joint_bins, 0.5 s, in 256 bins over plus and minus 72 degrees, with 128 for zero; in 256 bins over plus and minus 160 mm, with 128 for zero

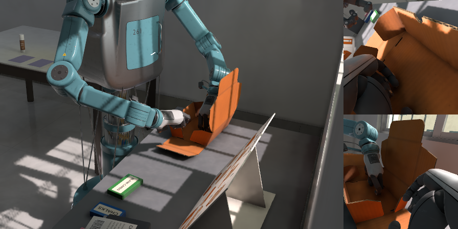R joints 27 43 -31 80 111 -63 -45, 439 -201 85, -27 56 -79, 66 70 27, 25, tips 17 19 106, 16 75 107, 6 43 74. L joints 43 19 -63 82 55 -53 -38, 453 11 0, 14 4 -99, -13 99 2, 26, tips 16 -18 106, 16 -75 107, 7 -44 74. Torso joints 341. Base. Camera 1202 -1305 763, -52 74 -42, 80 59 5

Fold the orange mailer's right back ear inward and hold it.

115 121 138 122 146 131 132 68 128 128 128 128 128 128 128 128 128 128 128 128 128 128 128 128 89 128 128 128 128 128 128 128 128 128 128 128 128 128
